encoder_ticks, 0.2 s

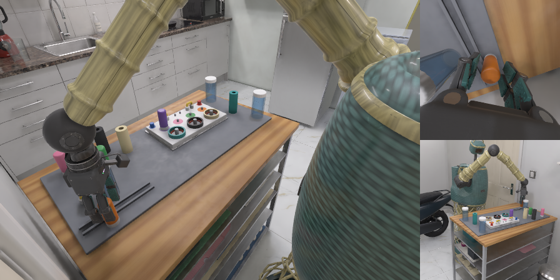R joints 138 -16 45 97 -29 -45 22, 594 266 79, 0 0 -100, -69 73 0, 50. Torso joints 590. Base. Camera 168 403 546, 47 -65 -60, -82 -57 -2
3613,1871,2564,3157,1718,1533,2296,50,590,0,0,2048

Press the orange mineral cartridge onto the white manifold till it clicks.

3612,1869,2563,3157,1718,1538,2297,50,590,0,0,2048
